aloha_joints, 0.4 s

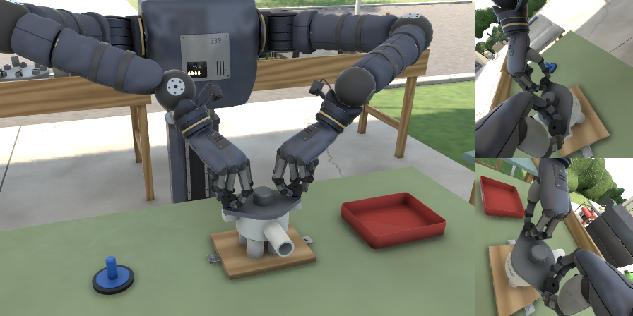R joints 108 35 -118 113 68 -40 49, 510 -50 135, 0 -1 -100, 75 67 0, 21, tips 16 29 124, 24 65 125, 6 65 125, -10 40 59, -21 40 54. L joints 96 43 -103 100 115 -49 -38, 506 86 135, 0 0 -100, -10 99 0, 21, tips 13 -28 124, 24 -63 125, 6 -64 125, -9 -40 59, -21 -40 53. Torso joints 700. Base. Camera 1221 -243 558, -87 26 -42, 28 96 0
[1.672, 0.744, -1.800, 1.739, 2.000, -0.854, -0.658, 0.21, 0.013, -0.028, 0.124, 0.024, -0.063, 0.125, 0.006, -0.064, 0.125, -0.009, -0.040, 0.059, -0.021, -0.040, 0.053, 1.888, 0.617, -2.052, 1.979, 1.193, -0.705, 0.851, 0.22, 0.016, 0.029, 0.124, 0.024, 0.065, 0.125, 0.006, 0.065, 0.125, -0.010, 0.040, 0.059, -0.021, 0.040, 0.054, 0.700, 0.000, 0.000, 0.000]

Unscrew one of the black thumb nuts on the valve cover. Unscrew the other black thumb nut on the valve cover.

[1.870, 0.751, -2.042, 1.937, 1.552, -0.617, 0.212, 0.06, 0.018, -0.055, 0.114, 0.022, -0.051, 0.121, 0.006, -0.052, 0.119, -0.010, -0.040, 0.057, -0.021, -0.040, 0.052, 1.796, 0.653, -1.955, 1.816, 1.779, -0.656, -0.148, 0.07, 0.017, 0.053, 0.115, 0.022, 0.052, 0.121, 0.006, 0.053, 0.120, -0.010, 0.041, 0.058, -0.021, 0.040, 0.052, 0.700, 0.000, 0.000, 0.000]
